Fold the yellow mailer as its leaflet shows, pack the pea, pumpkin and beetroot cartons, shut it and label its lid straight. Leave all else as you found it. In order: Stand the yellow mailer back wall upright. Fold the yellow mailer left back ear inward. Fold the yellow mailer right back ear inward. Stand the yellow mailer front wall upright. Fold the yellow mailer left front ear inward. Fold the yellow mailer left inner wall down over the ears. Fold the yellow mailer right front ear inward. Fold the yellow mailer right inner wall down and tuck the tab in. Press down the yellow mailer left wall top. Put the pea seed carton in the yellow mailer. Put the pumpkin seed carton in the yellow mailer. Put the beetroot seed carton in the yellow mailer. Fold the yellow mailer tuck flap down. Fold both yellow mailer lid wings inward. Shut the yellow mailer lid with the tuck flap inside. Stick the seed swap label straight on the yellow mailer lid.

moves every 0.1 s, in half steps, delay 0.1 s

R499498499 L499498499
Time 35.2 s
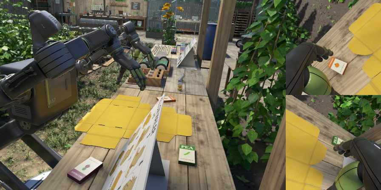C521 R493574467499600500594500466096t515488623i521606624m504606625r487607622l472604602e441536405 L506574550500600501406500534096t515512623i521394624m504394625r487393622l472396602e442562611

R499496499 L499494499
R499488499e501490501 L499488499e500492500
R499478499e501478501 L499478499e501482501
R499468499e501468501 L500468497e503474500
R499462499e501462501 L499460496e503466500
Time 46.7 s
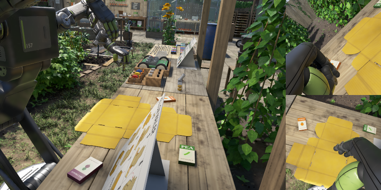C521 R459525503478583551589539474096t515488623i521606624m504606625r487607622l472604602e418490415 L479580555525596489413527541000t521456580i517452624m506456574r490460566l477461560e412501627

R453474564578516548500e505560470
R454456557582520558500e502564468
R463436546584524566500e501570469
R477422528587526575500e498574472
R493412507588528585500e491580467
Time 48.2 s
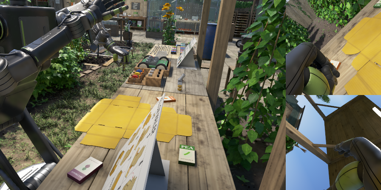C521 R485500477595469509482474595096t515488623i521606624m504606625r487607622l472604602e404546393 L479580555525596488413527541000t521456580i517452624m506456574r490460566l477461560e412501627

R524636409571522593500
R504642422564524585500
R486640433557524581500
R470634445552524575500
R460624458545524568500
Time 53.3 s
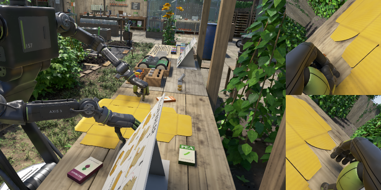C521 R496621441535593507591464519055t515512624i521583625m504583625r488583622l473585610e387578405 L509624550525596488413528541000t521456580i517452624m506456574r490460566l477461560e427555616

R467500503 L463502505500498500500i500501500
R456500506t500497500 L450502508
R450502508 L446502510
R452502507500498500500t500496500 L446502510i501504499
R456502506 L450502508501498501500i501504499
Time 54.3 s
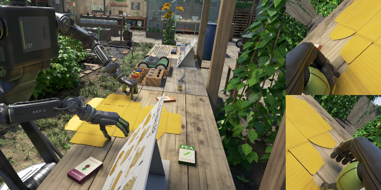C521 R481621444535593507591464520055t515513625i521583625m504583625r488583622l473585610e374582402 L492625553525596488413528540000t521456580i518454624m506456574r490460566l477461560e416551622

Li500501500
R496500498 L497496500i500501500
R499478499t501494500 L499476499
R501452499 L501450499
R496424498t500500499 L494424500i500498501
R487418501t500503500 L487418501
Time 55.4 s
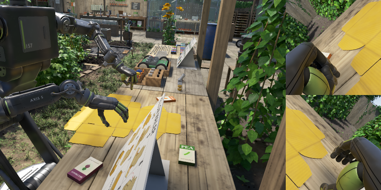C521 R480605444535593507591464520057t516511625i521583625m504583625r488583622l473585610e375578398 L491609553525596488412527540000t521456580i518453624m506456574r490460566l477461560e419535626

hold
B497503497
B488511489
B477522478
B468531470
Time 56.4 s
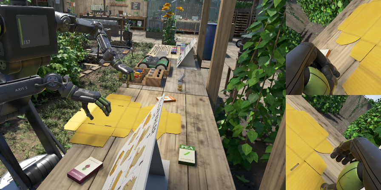C521 R460604456536593502593464509056t515511625i521583625m504583625r488583622l473585610e351578421 L485609563523596485418528550000t521456580i518453624m506456574r490460566l477461560e423535642

hold
hold
hold
hold
hold
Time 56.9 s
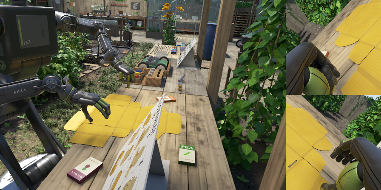C521 R461606453536593503593464508056t515511625i521583625m504583625r488583622l473585610e351578421 L486609560523596486418527551000t521456580i518453624m506456574r490460566l477461560e424535641

hold
hold
hold
R473504518502492493500t500503500i500497500m500496500r500496500l500498500 L508502471506510503500
R446508539503486489500t500512500i500488500m500488500r500488500l500490500 L517504442510518507500e516574471
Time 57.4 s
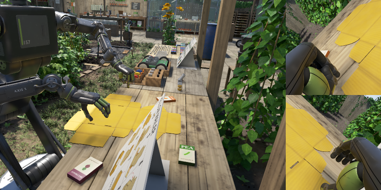C521 R461605454536593503593464508056t515511625i521583625m504583625r488583622l473585610e351578421 L486609561523596485418527551000t521456580i518453624m506456574r490460566l477461560e424535642

R431512549503482486500i500488500m500488500r500488500l500490500 L521504423512524510500e528588454
R425512552505480485500t500502500i500499500m500499500r500494500 L522506413515530513500e544584433
R419516557505478485500t501514497i500493499m500496499r500497500l500495499 L525508405515534513500
R416516560506476483500t500501500i500498500m500499500 L527508400515534513500
R416516560505476482500t501515497i500489498m500493499l500498500 L527506403515532513500
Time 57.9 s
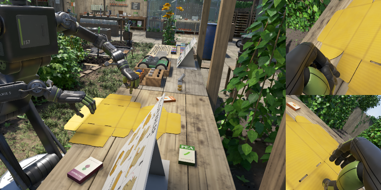C521 R444608468546588513585452522036t515522624i521573625m504573625r488572622l473574609e333580421 L491612541510599493430512571000t521456580i518453624m506456574r490460566l477461560e433556627

R419520560505476482500t500500501i500499500m500499500 L527506403515532513500
R422530557506478483500t500497501i500501500m500499500 L525508407514530512500
R428546552509482483500 L521514420511528509500
R441550542508486485500 L516524441508522506500
R470526523 L506538472506510503500
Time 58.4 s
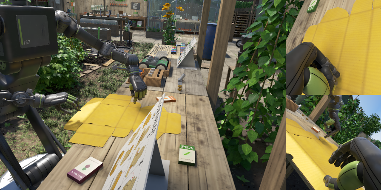C521 R421617485557577530568436535029t515525624i521569625m504569625r488570622l473572609e313580427 L499616514497600506455493589000t521456580i518453624m506456574r490460566l477461560e450564595

R491506508 L502540493
L500524503
R500498500
L499498501
hold
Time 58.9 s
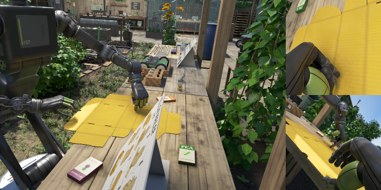C521 R419619487558575531566434536029t515525625i521569625m504569625r488570622l473572609e312580427 L499623513496600508457491590000t521456580i518453624m506456574r490460566l477461560e450566592

L499500501
L499504501
L499510501
L499512499
L497516500i499498501
L496520504
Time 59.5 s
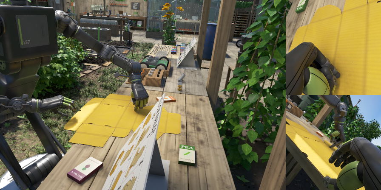C521 R419619487558575531566434536029t515525625i521569625m504569625r488570622l473572609e312580427 L500624512496600508457492590000t521456580i518455624m506456574r490460566l477461560e449566591

L494520505i499495502
Li499495502
hold
Li498493502
Li498492503
R503510503501498499500 L494520508
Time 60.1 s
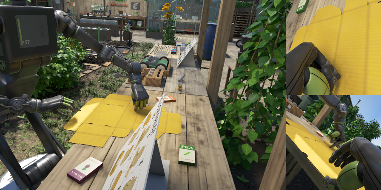C521 R419619487558575531566434536029t515525625i521569625m504569625r488570622l473572609e312580427 L500624512497600507457492590000t521457580i518457623m506456574r490460566l477461560e449567591

R505536506502498496500 L496524507i498493503
R517550509503500494500 L496526507i498491503
R538532514 L494528508i498489504
R551498513
R542460510501500499500 Li497487504
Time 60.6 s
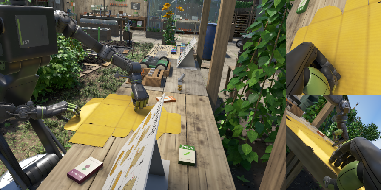C521 R426626490560573533564431535029t515525625i521569625m504569625r488570622l473572609e319585431 L500624511497600507457493590000t521456580i518458622m506456574r490460566l477461560e449567591

R527432505503500497500 Li497486504
R517412500502500496500 L494528508
R517404498503500494500 Li497483505
R526404495503500494500 Li497482505
R537406493503500494500t499502499
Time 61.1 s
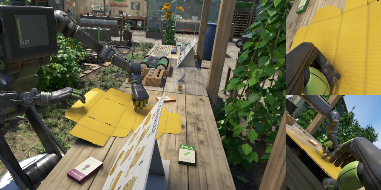C521 R431606490563570534561428533031t515523625i521569625m504569625r488570622l473572609e322583427 L500624512497600507457493590000t521457580i518457623m506456574r490460566l477461560e449567591

R547408491503500494500
R554416490503500494500t499503499 Li496480505
R560420490503500494500 Li496479505
R565426488503500494500 Li496478505
R573434487504500493500 Li496479505
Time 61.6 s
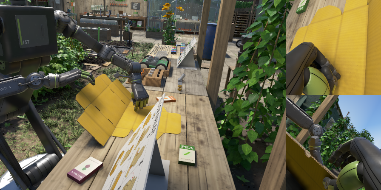C521 R447581487567565536557424531031t515523624i521569625m504569625r488570622l473572609e340578419 L500624512497600507457492590000t521456580i518457623m506456574r490460566l477461560e449567591

R557456490t499504499 Li496479505
R504498499500500500500 Li496478505
R455536507497500503500t500504500
R432556512497500506500 Li496477506
R432564512497500506500 Li496476506
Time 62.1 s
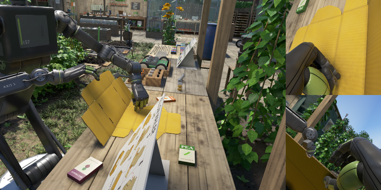C521 R446581487567565537557424531029t515526624i521569625m504569625r488570622l473572609e342577419 L500624512497600507457492590000t521456580i518457623m506456574r490460566l477461560e449567591

R443564510497500506500 L496528507i496474506
R452560510497500506500 Li496476506
R456558509498500504500
R453548509498500504500t499500500 Li496476505
R443530510498500504500t500499500
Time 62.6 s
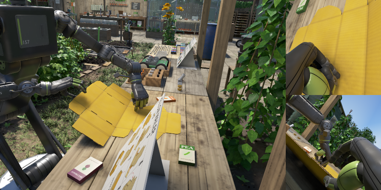C521 R431597490564568535560427533028t515526624i521569625m504569625r488570622l473572609e324581424 L500624512497600507457492590000t521456580i518456623m506456574r490460566l477461560e449567591

R447514508t500498500 Li496475505
R473506503499500501500 Li495472505
Li495472505
R506500500 Li495471505
hold
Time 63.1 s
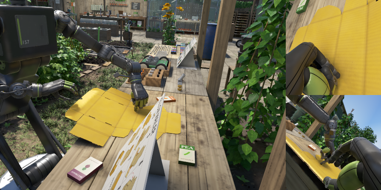C521 R422600491563569534561428533030t514525624i521569625m504569625r488570622l473572609e314580427 L500624512497600507457492590000t521456580i518455624m506456574r490460566l477461560e449567591

hold
Li495473505
R506502500 L497528503
R509504497 Li496474505
Li496475505
hold
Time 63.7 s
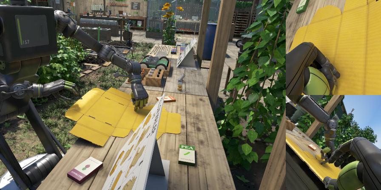C521 R422600491563569534561428533030t514524624i521569625m504569625r488570622l473572609e314581427 L500624512497600507457492590000t521456580i518454624m506456574r490460566l477461560e449567591

hold
R520462495501504499500t501505500i500496500m500496500r500494500l500495500 L502490511501486501500i496475505
R538428491503508497500 L509452519500474500500i496475505
R564442498499512501500i500496500m500495500r500494500l500495500 L516422517499470499500
R582476505497518506500t500504500i500496500m500495500r500494500l500495500 L519408520499468499500i501508499
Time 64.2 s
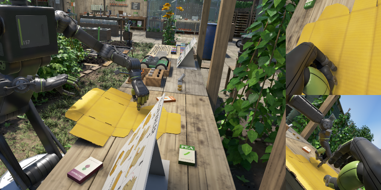C521 R431591490565569531563428530021t515529624i521565625m504565625r488564622l473567609e321583428 L502615515496600506444492583000t521456580i514434628m506456574r490460566l477461560e450564595

R583514512497520508500t500504500i500496500m500495500r500494500l500495500 L532414525499470499500i502512498
R579542514497520508500i500496500m500495500r500494500l500494500 L546422531499470499500i502511498
R577558512497518508500t500504500i500496500m500495500r500494500l500494500e556540571 L554428531499472499500i501507498
R575560512497518508500t500504500i500496500m500495500r500494500l500494500e554532572 L557432531500472500500i501507498
R560556512497516508500t500504500i500496500m500495500r500494500l500494500 L556438527500472500500
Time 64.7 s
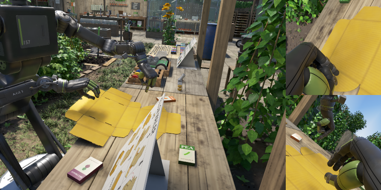C521 R453602493563575518573434520009t515535624i521559625m504557625r487555622l472558610e339596446 L515594522495600504423494564000t521456580i517449625m506456574r490460566l477461560e454556596

R541550508497514508500t500504500i500496500m500495500l500495500 L559448524500472497500
R515546505498512510500t500504500i500495500m500495500 L570478513499472496500
R496540501498512510500t499504500i500495500 L575506504499474496500
R490538501498510510500t499505500i500495500 L547512497500484497500
R490540501498510513500t500504499i500498499m500499499 L514504498
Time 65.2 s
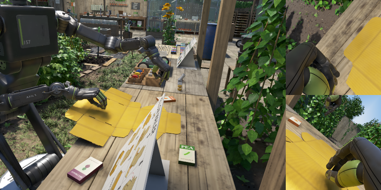C521 R458613494558581510580441513000t515540624i521553625m504551625r488551622l472553610e341599457 L531590526496600502411496545000t521456580i517452625m506456574r490460566l477461560e457553590

R490538501498510513500t502517494i499491497m500495498
R489534502498508510500t503521491i499488495m500494497
R493520501498506507500t501511496i499493498m500497499
Rt501501500i500497499m501500500
R499500499500500500500t501500499i500498499m501500500
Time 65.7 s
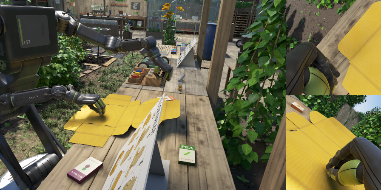C521 R456622495551586505585449508000t515544623i521552626m504549625r488551622l472553610e340600465 L532590526497600502411496545000t521456580i517452625m506456574r490460566l477461560e458553588

hold
hold
Rt500503499
hold
R496496498
R493496498
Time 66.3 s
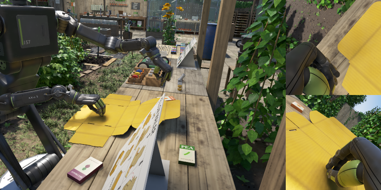C521 R456622494551586505585448508000t515542623i522552625m504550625r488551622l472553610e340600465 L532590526497600502411496545000t521456580i517452625m506456574r490460566l477461560e458553588

R493496498
hold
Ri499497499
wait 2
R497504500
R497510500
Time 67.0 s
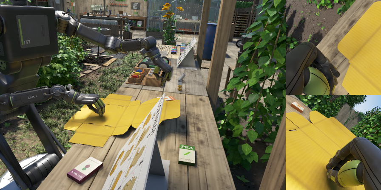C521 R456622494551586505585448508000t515542624i521552625m504550625r488551622l472553610e339600465 L532591526497600502411496545000t521456580i517452625m506456574r490460566l477461560e458553588

R499512499
R499512499t501508498i500495498m500498499
R499516499t503522490i499487494m500494497 L499498499
R499520499t505533481i498479490m500490495
Rt506533479i498478489m501489494
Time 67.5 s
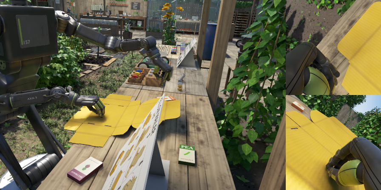C521 R456624494552585505585448508000t514548622i522553626m504550625r488551622l472553610e339600465 L532590526497600502411496545000t521456580i517452625m506456574r490460566l477461560e458553588

Rt505528483i498479490r500496500l500496500
Rt505522487i498482491m501491496
Rt503518490i499484493m498492497
Rt502514494i499486494m498493498
R496518496t502508497i498490496m501495499
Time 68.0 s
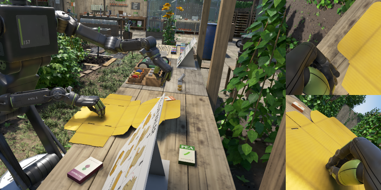C521 R456624495553585505585447508000t515550621i523552626m504550624r488547622l472549610e339600466 L532590526497600502411496545000t521456580i517452625m506456574r490460566l477461560e458553588

R496522496t501502500i497493498m501496500
R496526496t501496501i498497499m500499500
Rt501500500i498494498m500498500
hold
R496526496
hold
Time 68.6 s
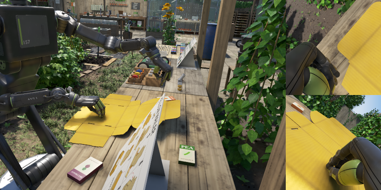C521 R456624495553584505584446508000t514548622i521555626m504549624r488547622l472549610e339600466 L532590526497600502411496545000t521456580i517452625m506456574r490460566l477461560e458553588

hold
R496528496 L524536494499498499500
L544572489497498497500
L541582488
R496530496 L530572491
L517564495
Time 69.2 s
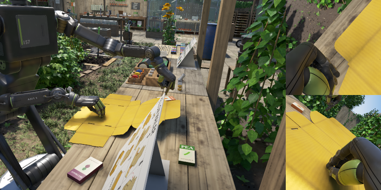C521 R456624495554584505584446508000t514548622i521555626m504549624r488547622l472549610e338600466 L539604524498600501410498544000t521456580i517452625m506456574r490460566l477461560e458555581

L504554499
L480534502
L459506506e486518552
L453470509500502500500i500501500
L452446507500504500500
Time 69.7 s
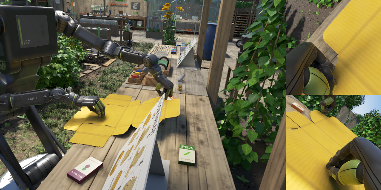C521 R456624495554584505584446508000t514548622i521555626m504549624r488547622l472549610e338601466 L535610526499600500410499544000t521456580i516444627m506456574r490460566l477461560e455559585

L452436501501506501500i502510497
L448436500i502512497
L443442501501506504500i502513496
L438450504500508503500i502512496
L435452507500510500500
